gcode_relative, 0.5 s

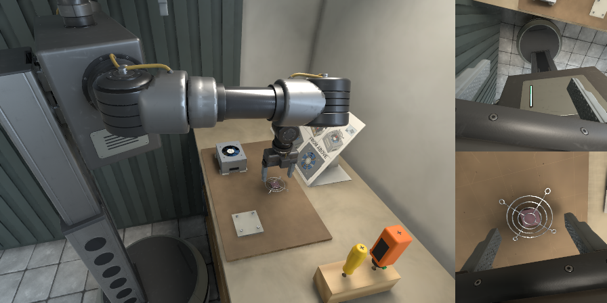R 514 -234 64, 0 0 -100, 94 -33 0, 90. L 270 59 593, 0 0 -100, -35 -94 0, 110. Base. Camera 1 -700 703, 42 66 -62, 85 -53 1

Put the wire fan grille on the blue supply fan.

T1 G91 G1 X-3.1 Y-0.6 Z-33.5
